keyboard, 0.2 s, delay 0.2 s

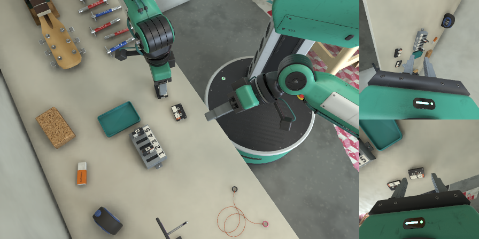R -44 744 443, 1 100 0, -28 0 96, 66. L 97 643 288, -75 65 -16, -52 -72 -46, 26. Camera 796, 2 92 39, 100 -2 0

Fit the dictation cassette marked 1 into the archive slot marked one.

R> d1 f5 s3
